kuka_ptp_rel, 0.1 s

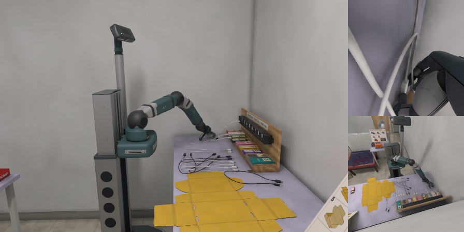R joints -48 69 69 -20 -67, 602 572 3, 81 7 -59, -10 100 0, 8, tips 17 29 107, 18 61 109, 6 43 74. Torso joints 590. Base. Camera 285 -1303 580, -2 98 -20, 100 1 -3

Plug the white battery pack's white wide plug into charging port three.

PTP_REL {A1 -0.03, A2 -0.07, A3 0.07, A4 -0.02, A5 0.01}
GRIP(0.0)
SET_thumb({thumb_x 0.8, thumb_y 9.0, thumb_z -3.9})
SET_index({index_x 2.0, index_y -7.6, index_z -3.8})
SET_middle({middle_x 0.0, middle_y -0.2, middle_z -3.3})
